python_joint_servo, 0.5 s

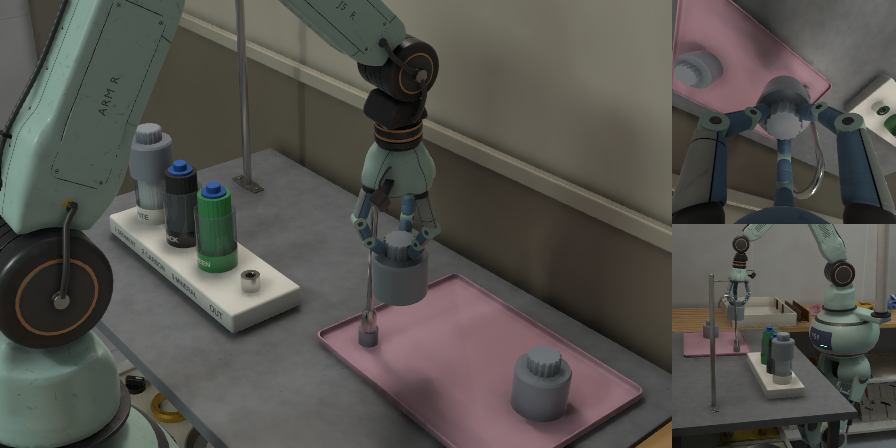R joints 26 18 111 5 43 -100, 419 -200 1034, 8 -2 -100, 33 94 1, 38, tips 0 -27 146, 23 13 146, -23 14 146. Torso joints 313. Base. Camera -549 -625 1647, 77 41 -49, 48 -88 0
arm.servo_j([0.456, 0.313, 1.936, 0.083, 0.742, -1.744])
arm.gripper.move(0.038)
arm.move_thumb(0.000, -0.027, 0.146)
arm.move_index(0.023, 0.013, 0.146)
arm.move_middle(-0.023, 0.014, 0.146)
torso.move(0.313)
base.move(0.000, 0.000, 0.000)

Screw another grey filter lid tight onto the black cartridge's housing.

arm.servo_j([0.385, 0.050, 2.116, 0.111, 0.753, -2.060])
arm.gripper.move(0.023)
arm.move_thumb(0.000, -0.011, 0.140)
arm.move_index(0.004, 0.003, 0.137)
arm.move_middle(-0.004, 0.001, 0.136)
